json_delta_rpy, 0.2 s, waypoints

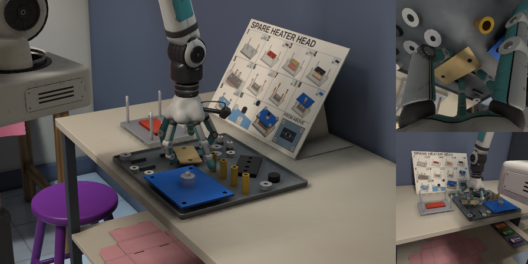R 484 -11 27, 0 0 -100, -87 49 0, 70, tips 0 -43 147, 110 -35 132, 25 34 147, -25 35 147, -110 -35 132. Base. Camera -484 -1125 645, 63 69 -36, 74 -67 1

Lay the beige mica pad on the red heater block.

{"arm": {"position": {"x": 0.2, "y": 0.0, "z": -5.8}, "rotation": {"roll": 0.0, "pitch": -0.2, "yaw": 0.0}, "thumb": {"thumb_x": 0.0, "thumb_y": -0.1, "thumb_z": 0.0}, "index": {"index_x": 3.8, "index_y": -1.3, "index_z": -4.2}, "middle": {"middle_x": 0.0, "middle_y": 0.1, "middle_z": -0.1}, "ring": {"ring_x": -0.1, "ring_y": 0.1, "ring_z": -0.1}, "little": {"little_x": -3.5, "little_y": -1.1, "little_z": -3.6}}, "base": {"forward": 0.0, "left": 0.1, "turn_left": 0.0}}
